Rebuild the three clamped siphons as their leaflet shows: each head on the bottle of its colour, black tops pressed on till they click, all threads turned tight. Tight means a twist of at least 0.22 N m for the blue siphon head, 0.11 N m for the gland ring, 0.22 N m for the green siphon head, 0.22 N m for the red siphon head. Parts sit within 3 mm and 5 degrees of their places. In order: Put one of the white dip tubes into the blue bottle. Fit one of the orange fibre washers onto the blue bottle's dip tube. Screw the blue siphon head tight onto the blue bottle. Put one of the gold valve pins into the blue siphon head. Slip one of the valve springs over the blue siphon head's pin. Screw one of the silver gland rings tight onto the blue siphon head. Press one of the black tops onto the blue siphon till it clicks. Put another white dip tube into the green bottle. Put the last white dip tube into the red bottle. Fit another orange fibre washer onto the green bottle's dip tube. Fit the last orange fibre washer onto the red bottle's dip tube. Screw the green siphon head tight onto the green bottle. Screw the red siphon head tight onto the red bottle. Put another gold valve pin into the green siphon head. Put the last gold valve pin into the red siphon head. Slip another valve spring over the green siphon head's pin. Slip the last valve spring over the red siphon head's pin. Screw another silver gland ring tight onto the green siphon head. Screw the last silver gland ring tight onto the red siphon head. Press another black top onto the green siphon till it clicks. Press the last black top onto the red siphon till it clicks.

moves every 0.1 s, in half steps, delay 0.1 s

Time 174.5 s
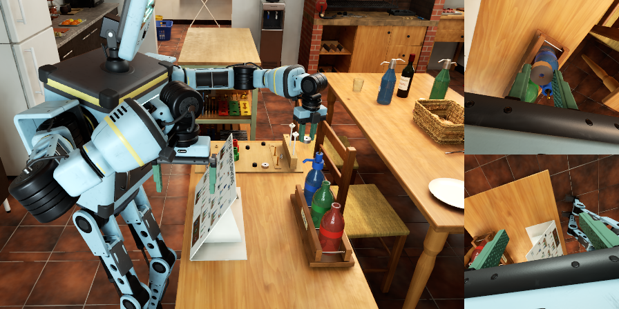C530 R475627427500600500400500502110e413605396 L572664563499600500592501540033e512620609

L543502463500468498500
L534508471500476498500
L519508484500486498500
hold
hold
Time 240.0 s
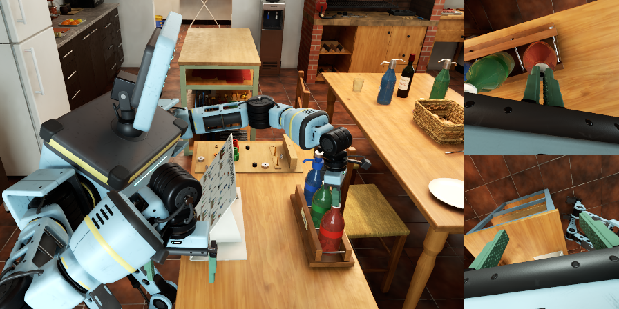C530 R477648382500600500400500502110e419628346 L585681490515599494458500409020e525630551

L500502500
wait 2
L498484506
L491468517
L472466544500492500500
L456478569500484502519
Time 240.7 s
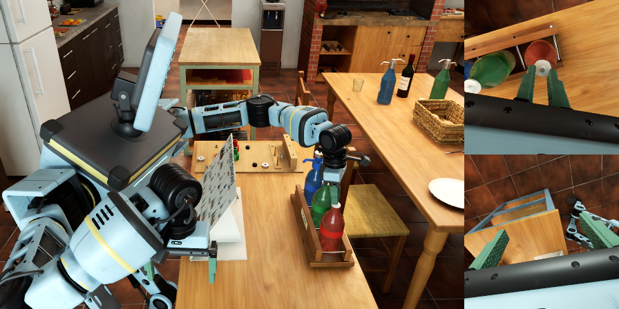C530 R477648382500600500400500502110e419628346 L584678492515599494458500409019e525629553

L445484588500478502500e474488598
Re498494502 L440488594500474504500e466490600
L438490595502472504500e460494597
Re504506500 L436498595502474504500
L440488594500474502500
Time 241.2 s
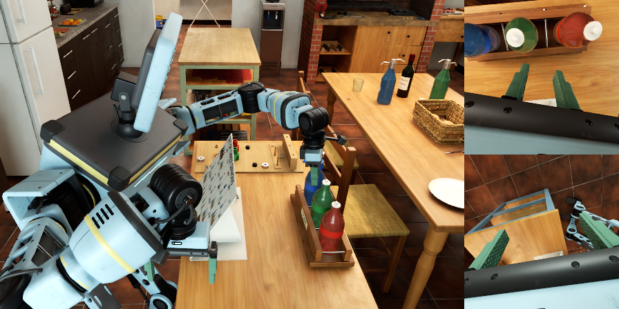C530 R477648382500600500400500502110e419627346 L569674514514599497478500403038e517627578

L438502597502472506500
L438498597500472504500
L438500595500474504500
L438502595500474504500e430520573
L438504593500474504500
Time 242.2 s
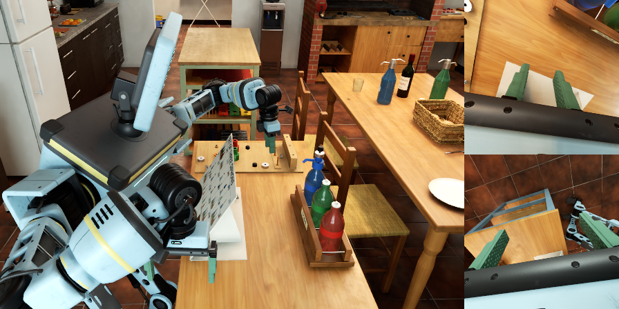C530 R477648382500600500400500502110e419628346 L535674565509600502527500404038e479641618

L441514592500474504500
L441516590500474504500
L441518592498474504500e400520518
Re502504500 L441522592498474504500e393498512
L441524590500474502500e391482505
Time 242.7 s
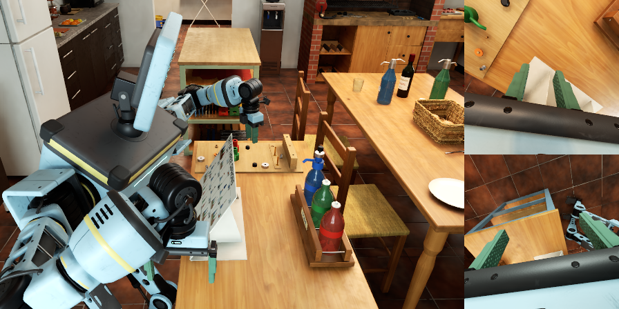C530 R477648382500600500400500502110e419628346 L518679591506600503550499413038e453650626

L441526590500474502500e394464498
L443528588498474502500e396456492
L443532588498474502500e409472487
L445536588500474502500e429490484
L445544586500474502500e439506483
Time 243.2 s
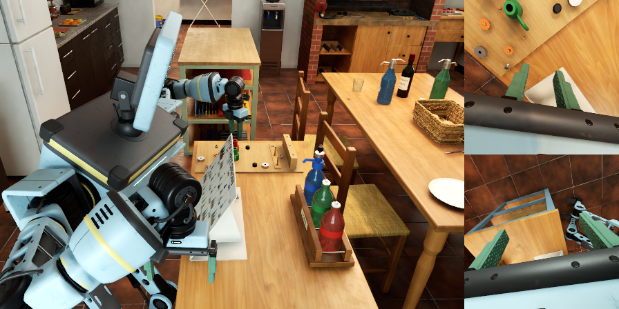C530 R477648382500600500400500502110e419628346 L502686615503600502570499428038e425642625

L447548582498474502500e447512484
L450556578498474502500e455514484
L454566573498474502500e467516487
L459576565498474500500e477520490
L466584555500474500500e485524493
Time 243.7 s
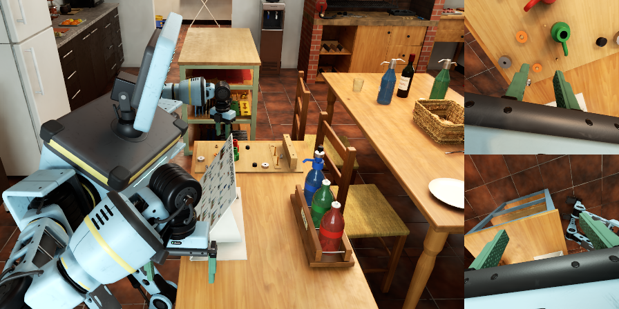C530 R477648382500600500400500502110e419628346 L487701637501600501585500448038e412646620

L473590542500474502500e494530496
L484584527498478502500e502530498
L493562513500488500500
L498538504
L500516500
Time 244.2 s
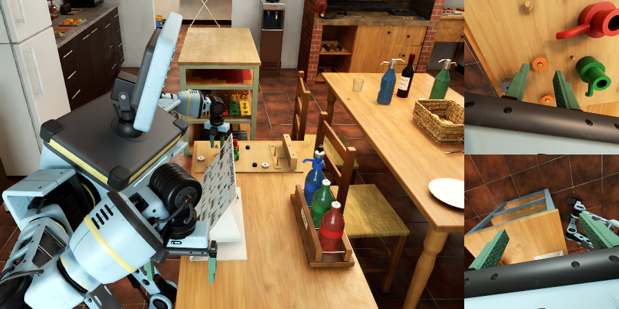C530 R477648382500600500400500502110e419628346 L480722647500600500594500466038e411652619

hold
hold
L498514498
L496526496
L498528496
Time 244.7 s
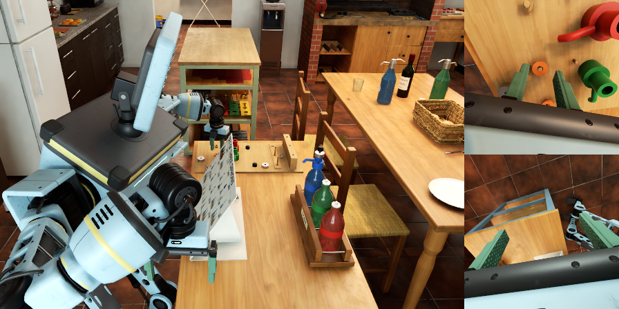C530 R477648382500600500400500502110e419628346 L480727647500600500594500466038e411654619

L500522498
L502512500
L500504500
hold
L498500500500500500462
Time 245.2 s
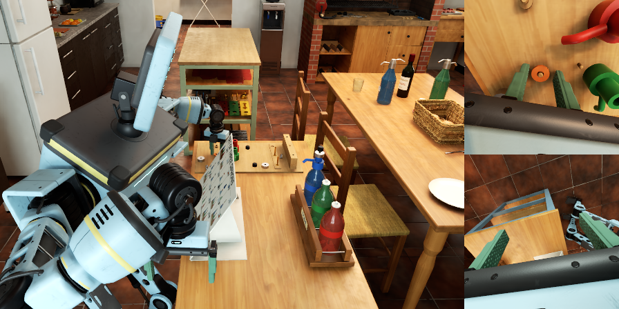C530 R477648382500600500400500502110e419628346 L480731647500600500594500466038e412655619

hold
hold
hold
hold
hold
L502470500e498496500
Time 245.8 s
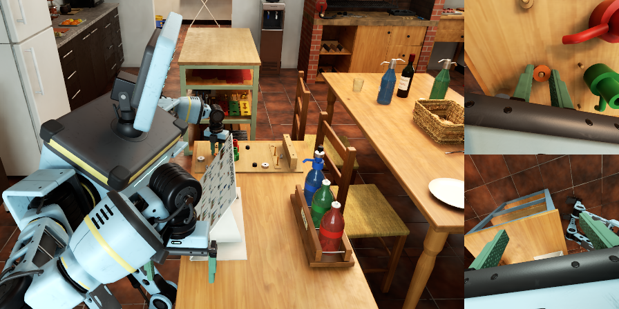C530 R477648382500600500400500502110e419628346 L480731647500600500594500466026e411655619

L502438498500502500500e494484500
L509414491500506500500e496470502
L517402483500508500500e502466504
L528400476498510502500e509470507
L537404469498510502500
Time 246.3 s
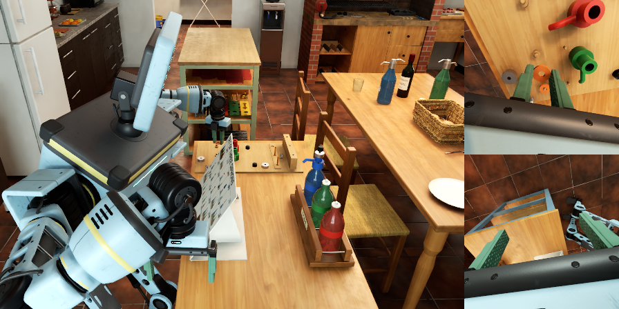C530 R477648382500600500400500502110e419628346 L483710644500600500592500462026e410649620

L545412459500510500500
L554418454500510500500
L560424449500510500500e557482519
L565432445500510500500e563488517
L567440443500510500500e567476515
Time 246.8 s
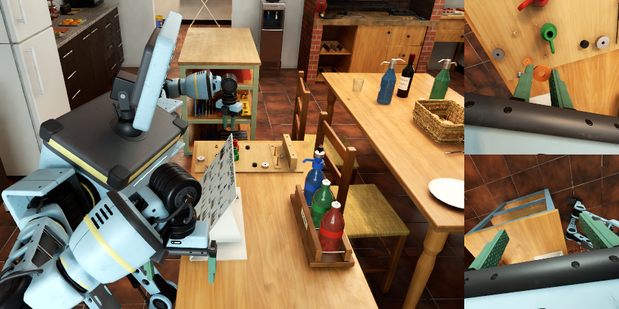C530 R477648382500600500400500502110e419628346 L499686631500600500588500452026e423641624

L569446439500510502500e573466512
L571450433500510500500e578470508
L572456431498510500500e578474504
L572458429498510500500e584482501
L572464427500510500500e593500497
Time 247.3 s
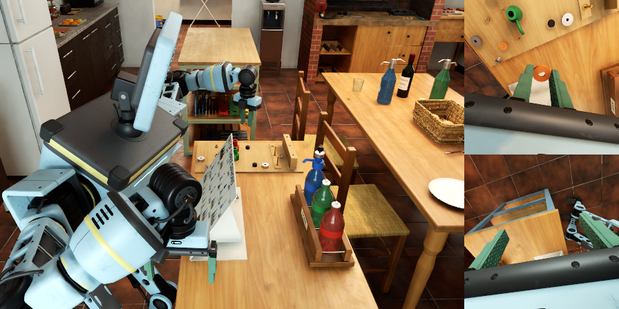C530 R477648382500600500400500502110e419628346 L516673615500600500583500445026e440635626

L572470425500510500500
L572472425500510500500
L570476421500510500500
L571478419500510498500
L569482417500510498500
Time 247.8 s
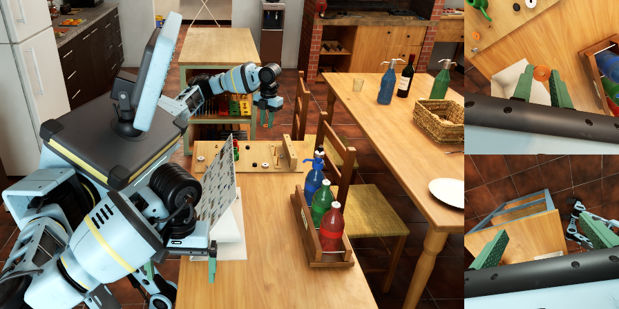C530 R477648382500600500400500502110e419628346 L536665594500600500578500437026e467637623

L567486415500510500500
L565486413500510500500
L563490413500510498500e581488446
L561492411500510498500e573478444
L559496410500510498500e569488437
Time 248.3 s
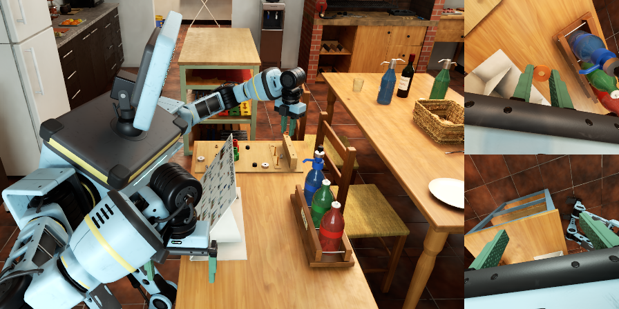C530 R477648382500600500400500502110e419628346 L556662568500600500571500429026e498639606

L557504408500510500500e566492433
L558506406500510500500e558474432
L556512406500510498500e556478426
L553514408500510498500e552490422
L554522406498510498500e546494421
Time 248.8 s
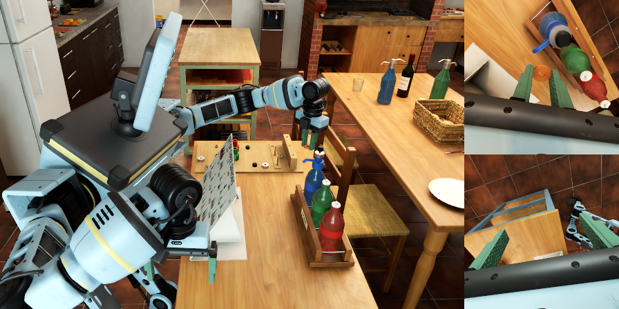C530 R477647382500600500400500502110e419627346 L572664543500600500564500423026e514635586

L549532410500510500500
L545540417500510498500
L538550429500508498500
L526554456
L514544479498502500500
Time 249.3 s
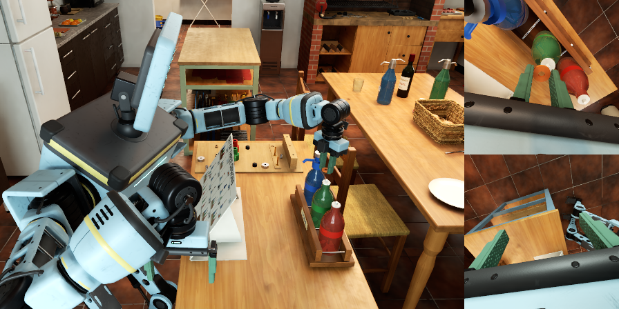C530 R477648382500600500400500502110e419628346 L582674524500600501558501418026e522637569

L504524494
hold
L500500502
hold
hold
L500504500
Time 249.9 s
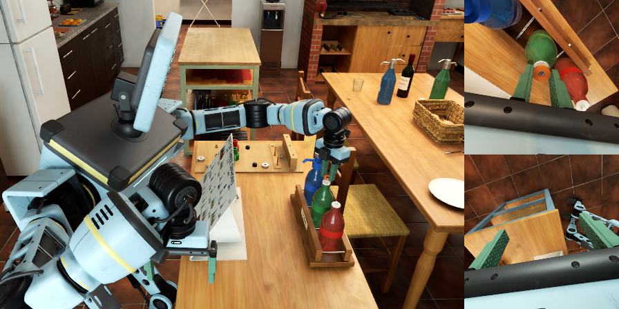C530 R477648382500600500400500502110e419628346 L583678522500600500558500418026e523639567

L498508500
L498508500
L500508500
L500508500
L500510500
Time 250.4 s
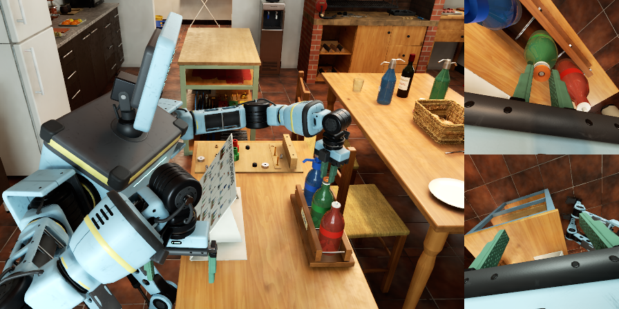C530 R477648382500600500400500502110e419628346 L583680522500600500558500418026e523640567

L500510500
L500508500
hold
hold
L500502498500500500511
hold
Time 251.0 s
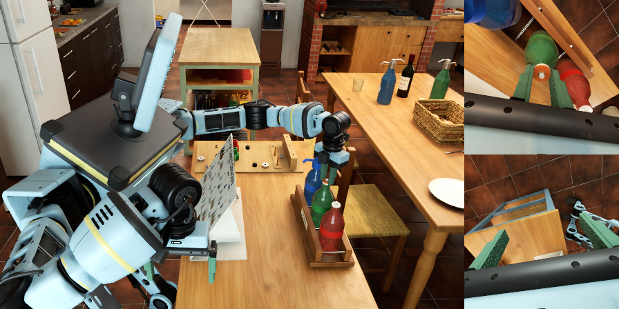C530 R477648382500600500400500502110e419628346 L583682522500600500558500418026e523641567

L500502500
hold
hold
hold
L500470502
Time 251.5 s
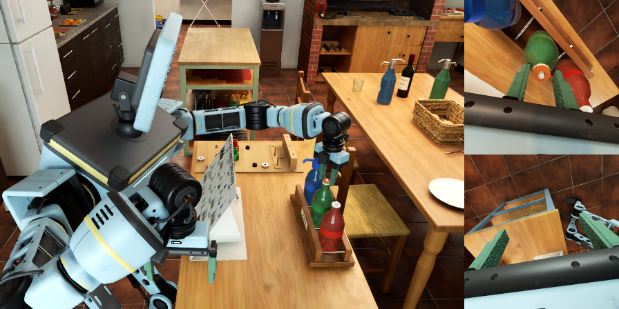C530 R477648382500600500400500502110e419628346 L583682522500600500558500418037e523641567

L501438508500498500500
L502418530500492500500
L504420556502486500500e491458515
L508434581502484500500e486460529
L511450595500484500500e483476535
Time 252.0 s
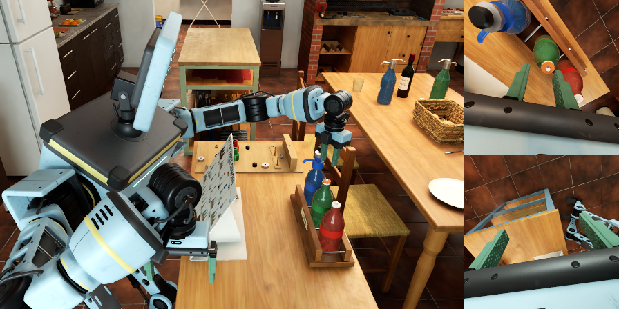C530 R477648382500600500400500502110e419628346 L584665531500600500563500422037e522634568

L510470605500482500500e483488541
L510478607500482498500
L507494611502484500500
L505496611500484500500
L501504610500482500500
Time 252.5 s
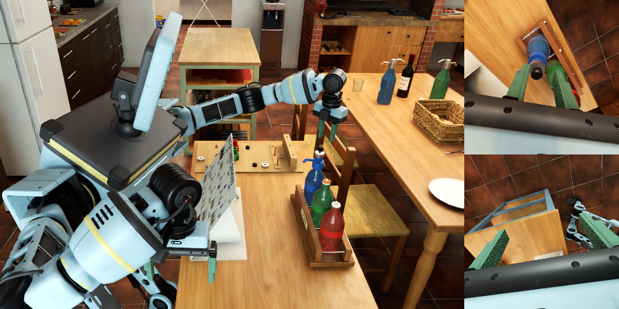C530 R477648382500600500400500502110e419628346 L586658560500600500575500433037e517630579

L497510610500484500500
L491514612500484500500
L485518607502482500500
L478524605502482500500
L470528602500484500500e464512553
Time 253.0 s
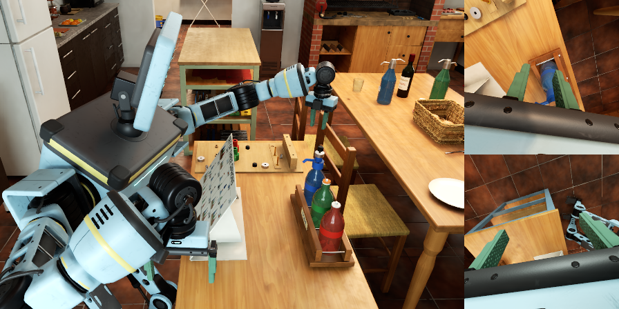C530 R477648382500600500400500502110e419628346 L582663592500600500585500448037e510633592

L460532597500484500500e453514560
L451536588500484500500
L437542581500482500500
L428544573500482500500
L419544560500484500500
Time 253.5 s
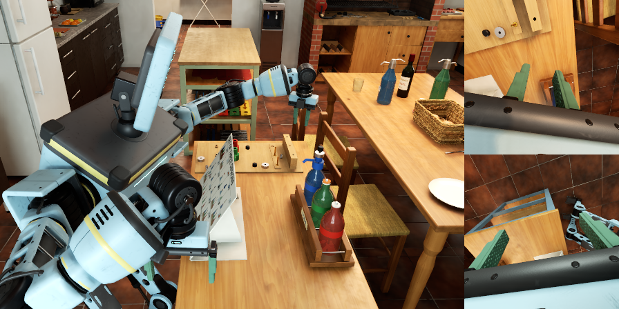C530 R477648382500600500400500502110e419628346 L569672614500600500592500461037e498637605

L412546547500484500500
L407548537500482500500
L405548531498482500500
L404546522498484502500
L401546514498484502500e401508528
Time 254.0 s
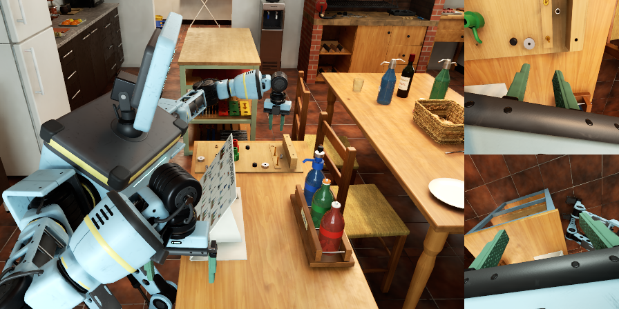C530 R477648382500600500400500502110e419628346 L542686626500600500597500478037e466642623

L399548510498484500500e396512522
L401548506498484500500e397510514
L402550502500482502500e403506506
L402550500500482502500e404506500
L404550498498484500500e400504494
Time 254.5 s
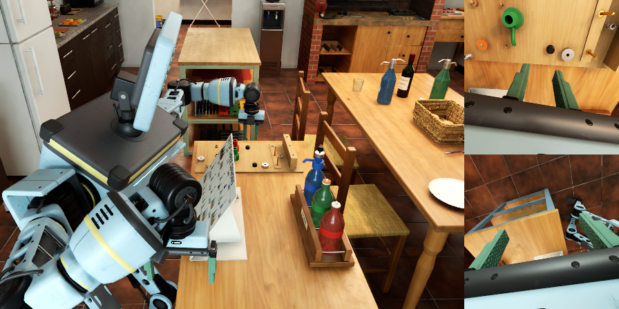C530 R477648382500600500400500502110e419628346 L515699627500600501600500494037e438644626

L404552496498484500500e405506486
L404556494500484502500e409512481
L408556495500482500500
L416562493498482500500
L424566494498486500500
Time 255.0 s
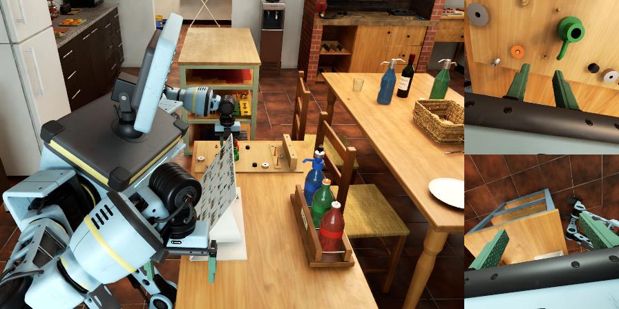C530 R477648382500600500400500502110e419628346 L491713626501600500600499508037e418646622

L448558496500490500500
L474542498
L490524499
hold
hold
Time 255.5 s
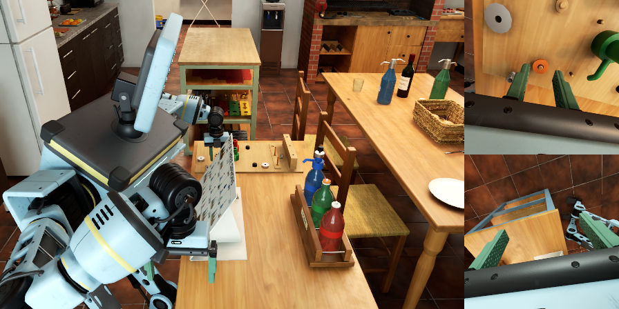C530 R477648382500600500400500502110e419628346 L481724625500600500599500514037e408647619

hold
hold
L500516498e513482507
L500530498e519474510
L498530498e517486507
L498524498e508502503
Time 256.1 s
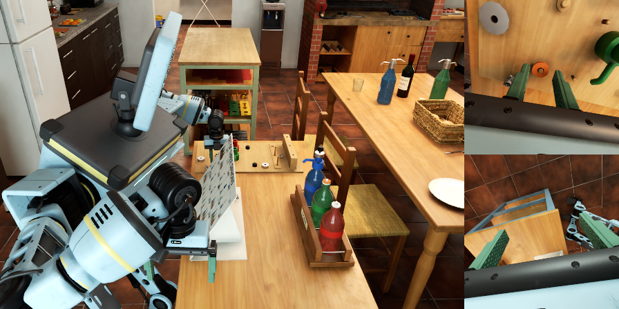C530 R477648382500600500400500502110e419628346 L481728625500600500599500514037e410644620

L500512500
hold
hold
L500500500498500500464
hold
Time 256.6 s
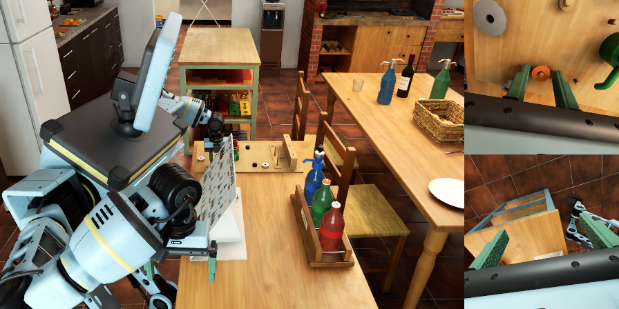C530 R477648382500600500400500502110e419628346 L481731625500600500599500514037e412644620

hold
hold
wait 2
L504472502
L510442505
L533426511502502500500e514484505
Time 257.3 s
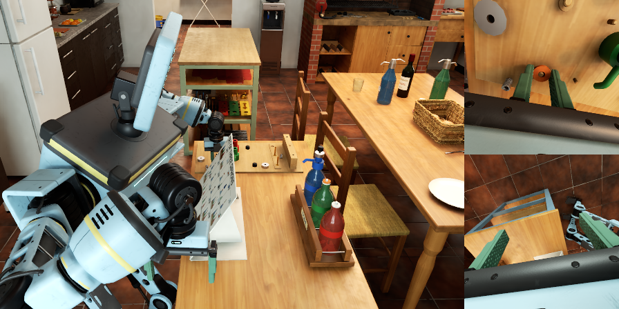C530 R477648382500600500400500502110e419628346 L482728625500600499599500514026e411643620

L555426512502506500500e537490513
L573430510500506502500e559492521
L584438503500506502500e573494522
L589446489500506500500e579498518
L588448475500506500500e583500515
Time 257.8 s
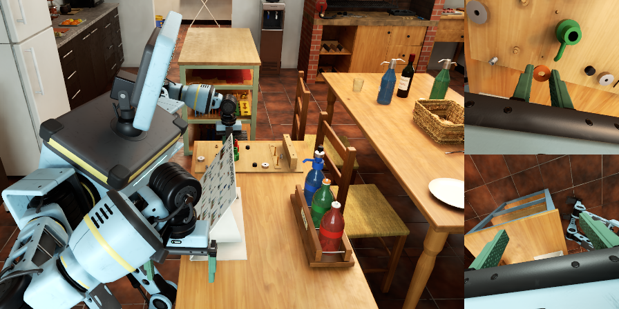C530 R477648382500600500400500502110e419628346 L497709627500600500599500510026e422640624

L585448463500504498500e583498511
L582454454500504498500e582500506
L577458444500506500500e582504502
L573458436500506500500e580506498
L568460429502506500500
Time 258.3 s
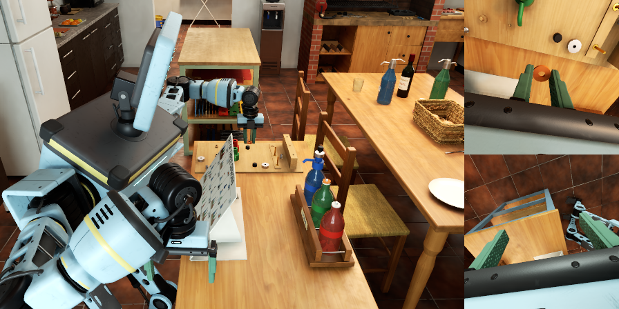C530 R477648382500600500400500502110e419628346 L520696616500600499600500505026e444640626

L562462425502506500500
L558464420500506500500
L555466418
L551466414500504500500
L549468414500506500500
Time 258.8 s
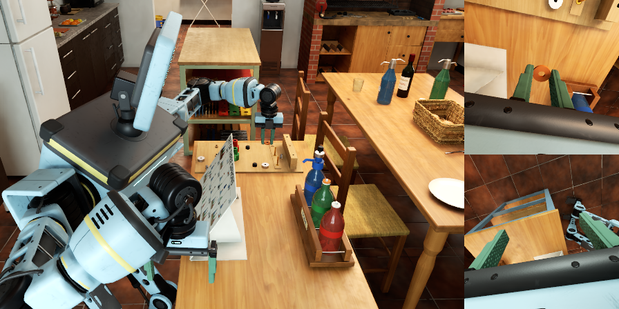C530 R477648382500600500400500502110e419628346 L538685595500600500600500500026e467641623

L547470411500506498500
L545472409500506498500
L541472409500506500500
L541474407500506500500
L542476405500506500500e575492442
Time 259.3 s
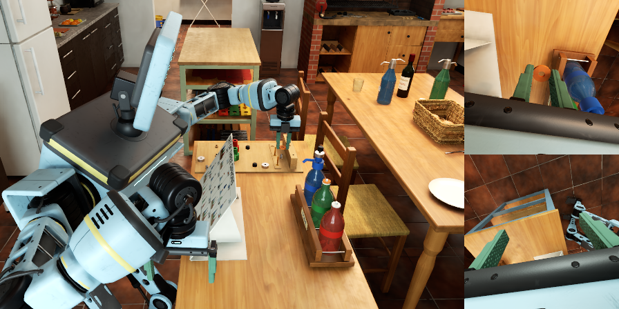C530 R477648382500600500400500502110e419628346 L551677571500600500600500495026e489642612

L540476403e571488435
L538476405500504498500e568488431
L538480405500506500500e560490430
L538484403500506500500
L538484403498506498500
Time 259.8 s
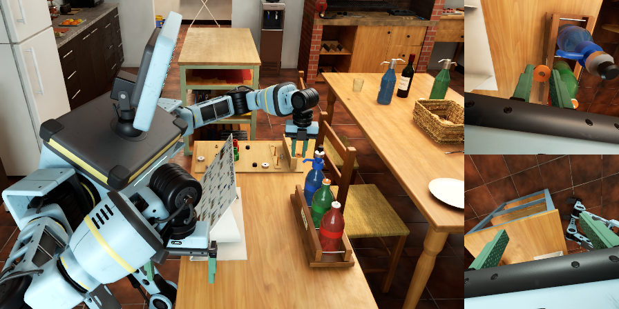C530 R477648382500600500400500502110e419628346 L562671544499600500599501490026e509639594

L538486401498506498500
L538488401500506500500
L540494401500506500500
L540498401500504498500
L542504401500504498500e522484399
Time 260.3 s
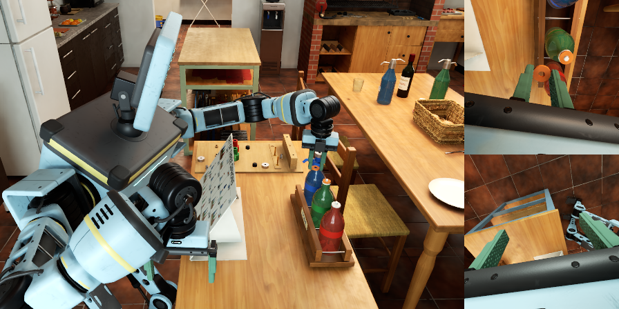C530 R477648382500600500400500502110e419628346 L574668515499600500599501484026e523636564

L544512403500506498500
L541528415500506498500
L538540427498504498500
L526544456
L514538481500502498500
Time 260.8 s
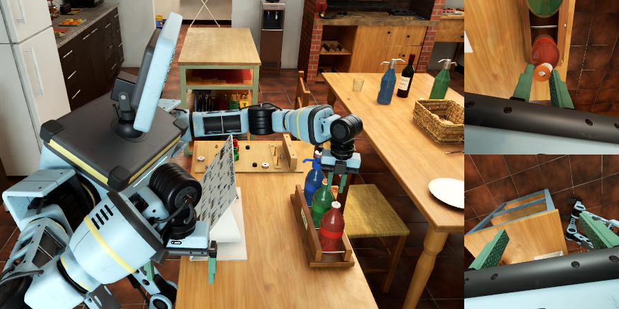C530 R477648382500600500400500502110e419628346 L583673493499600500598501480026e526635541

L506522496
hold
L500502500
hold
hold
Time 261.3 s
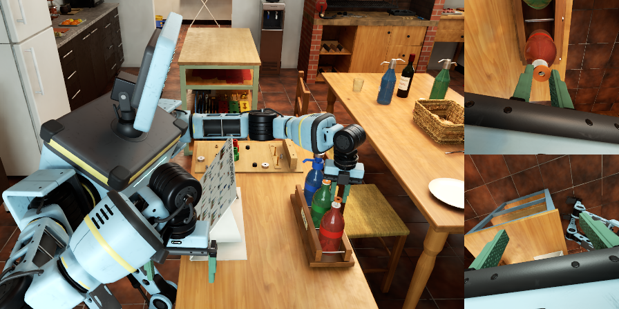C530 R477648382500600500400500502110e419628346 L585678491500600500598500479026e526637538

hold
L498502502
L496504502
L496506502
L498508502
L500508500
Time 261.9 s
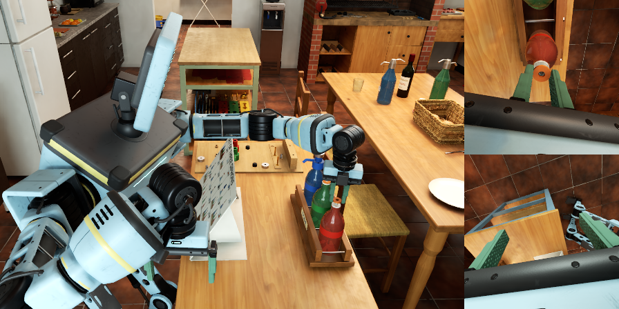C530 R477648382500600500400500502110e419628346 L585679491500600500598500479026e526638539

L500508500
L500510500
L500510500
L500506500
hold
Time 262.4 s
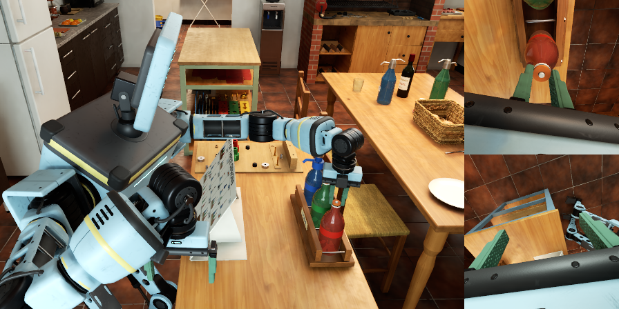C530 R477648382500600500400500502110e419628346 L585682491500600500598500479026e526639540

hold
L500500500500500500511
hold
hold
hold
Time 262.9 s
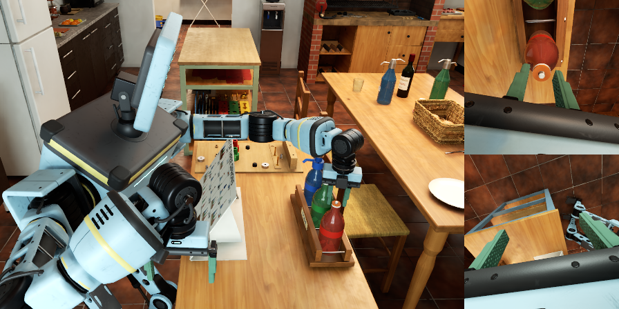C530 R477648382500600500400500502110e419628346 L585682491500600500598500479037e526639540

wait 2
L498484506
L493468515
L479468540500494500500
L465480567500490502500e495496590
L455486587500486502500
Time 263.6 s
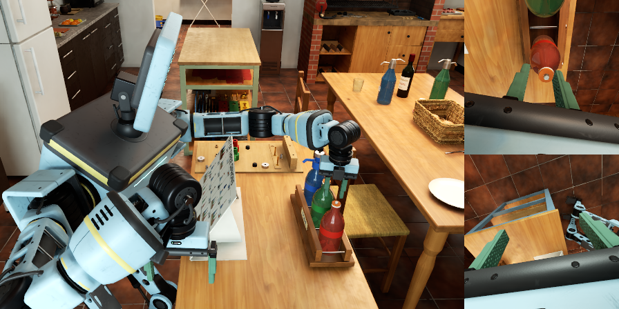C530 R477648382500600500400500502110e419628346 L581676497500600500598500482037e526638545

L451488592500484500500
L448494594500482500500
L448494594500482502500
L448496594500482502500
L448498596500482502500e452502595
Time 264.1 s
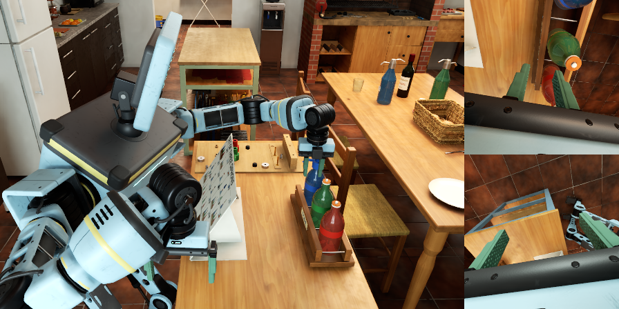C530 R477648382500600500400500502110e419628346 L568674522501600500600499497037e520640574

L448500596500482502500e447500590
L450502594500482502500e441502586
L450504594500482502500
L450502594500484502500
L451504592500484502500
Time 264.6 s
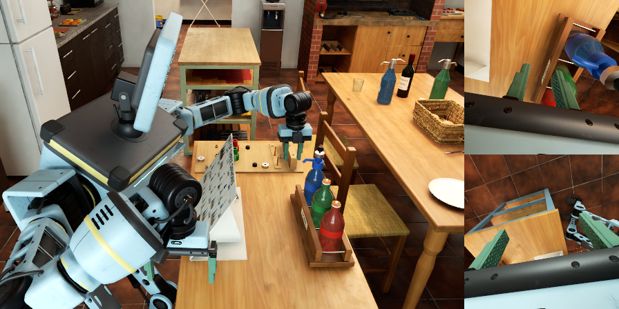C530 R477648382500600500400500502110e419628346 L554674548501600500599500514037e505641599

L449506592500482502500
L451508592500482500500
L450510594500482500500
L450510594500484502500
L451512592500484502500
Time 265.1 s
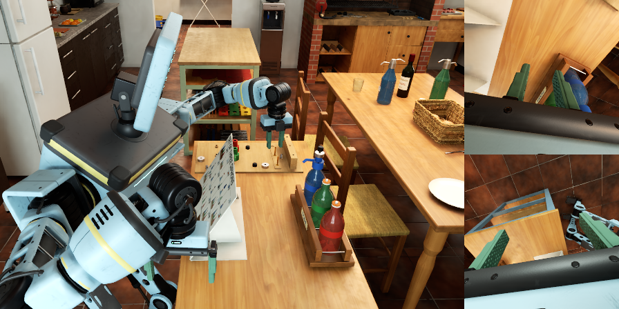C530 R477648382500600500400500502110e419628346 L540676573500600499595500530037e483641616

L451514590502482500500
L451516592502482500500
L453518591500484500500e414500521
L453520591500484500500e417502515
L453524591500482500500e421500510
